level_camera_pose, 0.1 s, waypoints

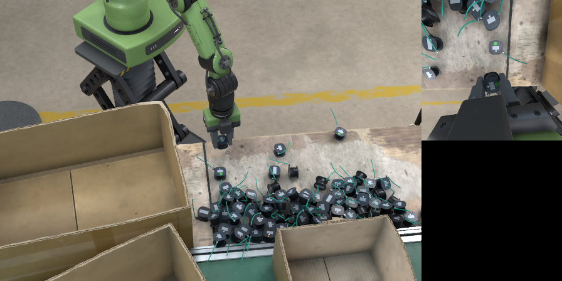R 27 1299 1049, 1 100 -5, -97 0 -26, 33. Camera 2148, 0 78 63, 100 0 0
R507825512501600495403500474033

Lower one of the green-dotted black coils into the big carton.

R506817512501600495403500475000
